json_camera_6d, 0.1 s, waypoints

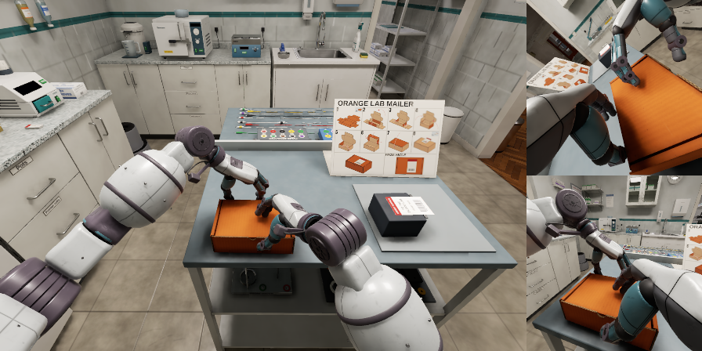R -3 142 653, -53 56 64, -1 -75 66, 81, tips 22 8 153, 30 108 155, 6 110 154. L -60 70 787, 2 69 73, -100 7 -4, 70, tips 21 -13 153, 29 -103 155, 6 -103 154. Base. Head 0 38. Camera 1456, 0 -79 -62
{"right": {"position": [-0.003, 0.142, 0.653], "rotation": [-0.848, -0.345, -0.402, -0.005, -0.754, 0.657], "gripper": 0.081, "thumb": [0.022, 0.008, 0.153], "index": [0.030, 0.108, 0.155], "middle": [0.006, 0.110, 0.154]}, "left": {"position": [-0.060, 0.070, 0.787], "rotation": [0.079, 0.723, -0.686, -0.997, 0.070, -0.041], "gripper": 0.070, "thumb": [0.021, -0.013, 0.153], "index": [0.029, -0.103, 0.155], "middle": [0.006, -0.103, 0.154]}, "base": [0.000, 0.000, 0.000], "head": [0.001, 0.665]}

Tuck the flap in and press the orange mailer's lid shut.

{"right": {"position": [0.008, 0.124, 0.637], "rotation": [-0.845, -0.358, -0.397, -0.002, -0.741, 0.672], "gripper": 0.065, "thumb": [0.022, 0.017, 0.153], "index": [0.030, 0.101, 0.154], "middle": [0.005, 0.101, 0.154]}, "left": {"position": [-0.060, 0.068, 0.786], "rotation": [0.079, 0.723, -0.686, -0.997, 0.070, -0.041], "gripper": 0.054, "thumb": [0.021, -0.022, 0.153], "index": [0.029, -0.095, 0.155], "middle": [0.006, -0.095, 0.154]}, "base": [0.000, 0.000, 0.000], "head": [0.006, 0.660]}
